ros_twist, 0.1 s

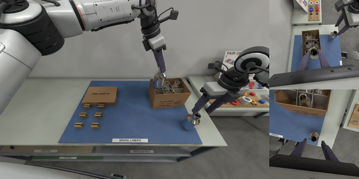R 431 -274 955, 0 0 -100, 23 -97 0, 66. L 576 -62 1085, 12 -40 -91, -96 -29 0, 35. Base. Head 9 45. Camera 150 12 1332, 70 11 -71, 15 -99 0

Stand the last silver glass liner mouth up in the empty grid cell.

right_twist: {linear: {x: 0.000, y: 0.000, z: 0.000}, angular: {x: 0.00, y: 0.00, z: 0.00}}
right_gripper: {position: 0.066}
left_twist: {linear: {x: -0.013, y: -0.050, z: -0.066}, angular: {x: -0.03, y: -0.03, z: -0.17}}
left_gripper: {position: 0.027}
cmd_vel: {linear: {x: 0.000, y: 0.000}, angular: {z: 0.00}}
head: {pan: 0.00, tilt: 0.00}
